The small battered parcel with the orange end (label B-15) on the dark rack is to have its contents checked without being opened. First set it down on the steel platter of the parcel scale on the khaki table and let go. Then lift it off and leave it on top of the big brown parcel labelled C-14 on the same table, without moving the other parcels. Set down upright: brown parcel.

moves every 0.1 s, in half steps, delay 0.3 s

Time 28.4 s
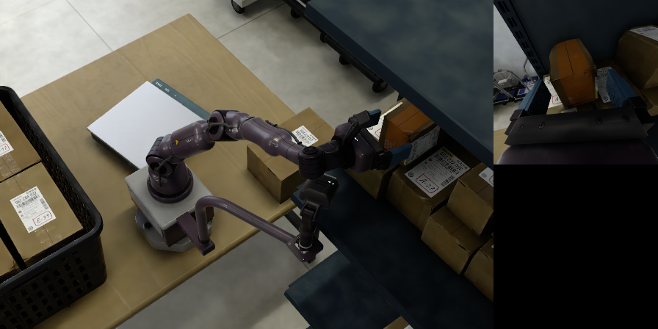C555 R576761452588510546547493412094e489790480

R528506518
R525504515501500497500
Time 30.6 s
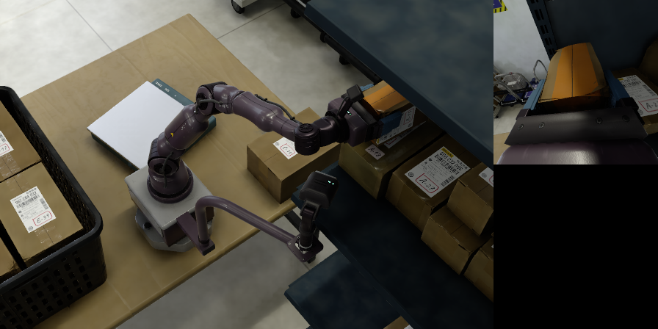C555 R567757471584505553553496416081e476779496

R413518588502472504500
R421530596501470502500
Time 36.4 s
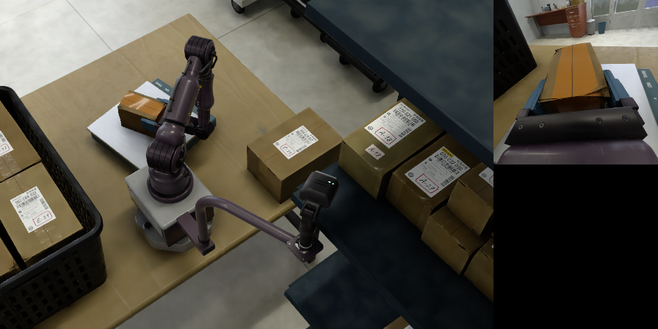C555 R421892577410508542542499591091e467813565

hold
hold
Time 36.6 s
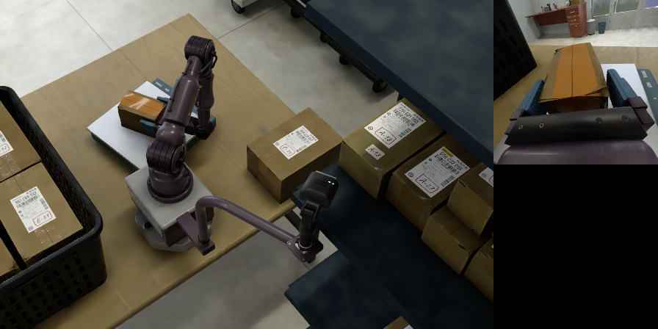C555 R421892577410507542542500591094e467814565

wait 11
R500500500500500500472
hold
hold
hold
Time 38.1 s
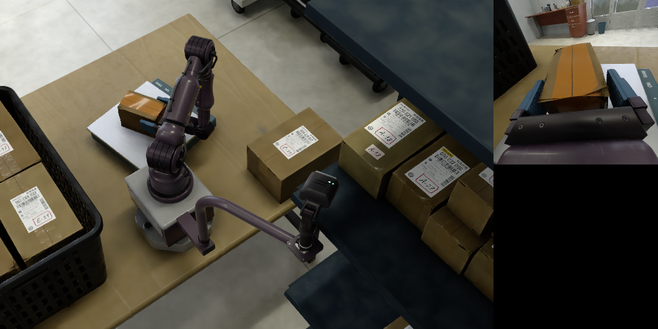C555 R421892577410507542542500591090e467814565

R502490499
R504474500500502500500
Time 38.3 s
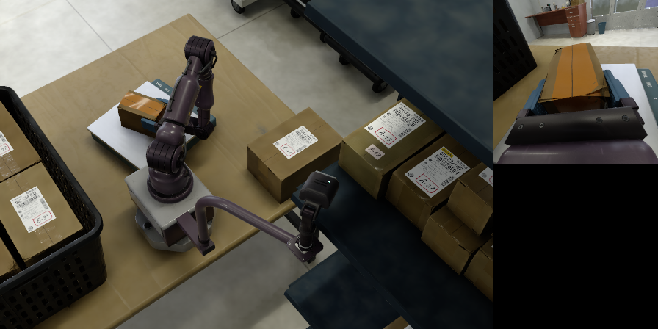C555 R421892577410507542542500591081e467814565

R519454498500506500500
R540438495501514502500
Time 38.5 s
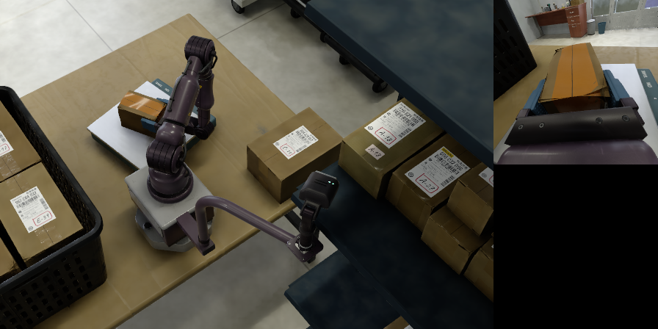C555 R421891577410508542542500591081e467813565

R564440490499524503500
R587456489501532502500
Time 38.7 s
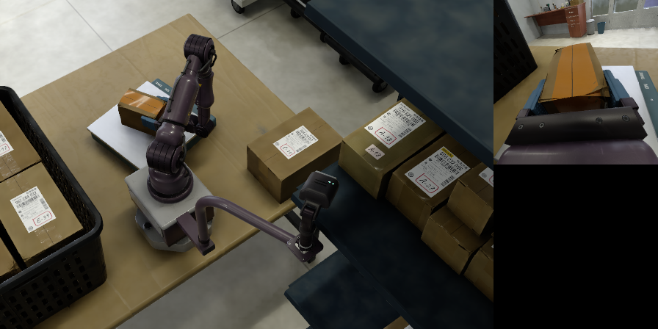C555 R423886577411508544544500590081e467807562

R602468486501536502500e535474455
R606472486501538502500
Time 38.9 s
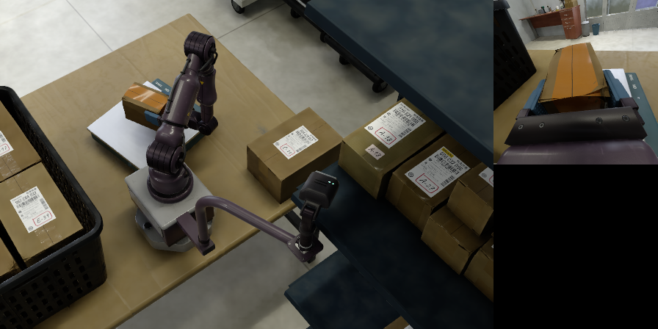C555 R430880576415508552552500585081e469801555

R607474484500538500500
R606476482500538500500
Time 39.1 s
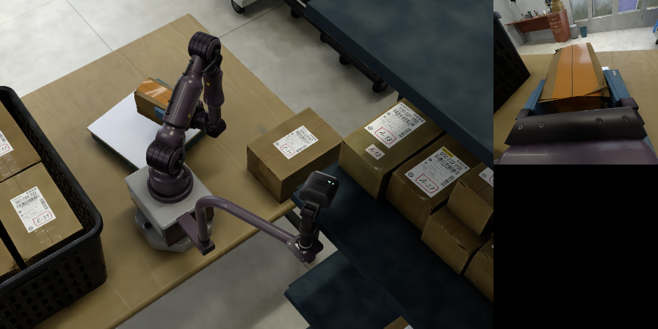C555 R441876574423508563563500577081e474797550

R605480478501538502500
R604484477503538501500
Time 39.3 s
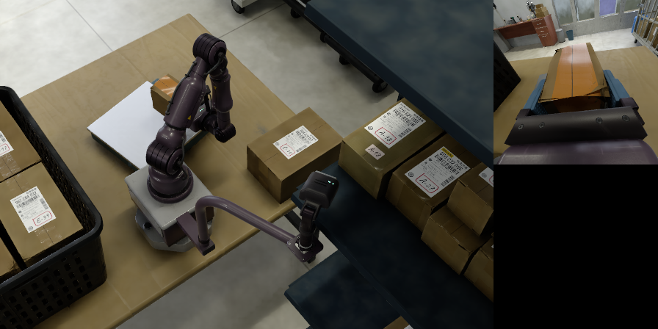C555 R453873573433508574574500567081e477795545

R604486472502538499500
R602490468500540500500e523498469
